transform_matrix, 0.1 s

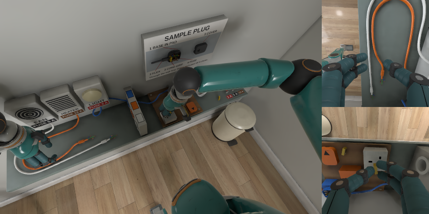R 458 -68 80, 15 3 -99, -16 99 1, 3, tips 0 -10 145, 12 10 146, -12 11 146. L 445 376 88, 0 0 -100, 100 5 0, 30, tips 0 24 146, 12 -23 147, -12 -23 147. Base. Camera 212 94 633, 43 -21 -88, -35 -93 5
right matrix: -0.976 -0.158 0.153 0.458 -0.155 0.987 0.030 -0.068 -0.156 0.005 -0.988 0.080; gripper: 0.003; thumb: 0.000 -0.010 0.145; index: 0.012 0.010 0.146; middle: -0.012 0.011 0.146
left matrix: -0.054 0.999 -0.005 0.445 0.999 0.054 -0.002 0.376 -0.001 -0.005 -1.000 0.088; gripper: 0.030; thumb: 0.000 0.024 0.146; index: 0.012 -0.023 0.147; middle: -0.012 -0.023 0.147
base: 0.000 0.000 0.000

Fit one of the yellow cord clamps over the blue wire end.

right matrix: -0.977 -0.149 0.154 0.469 -0.146 0.989 0.028 -0.081 -0.156 0.005 -0.988 0.081; gripper: 0.000; thumb: 0.000 -0.008 0.143; index: 0.012 0.008 0.145; middle: -0.012 0.009 0.145
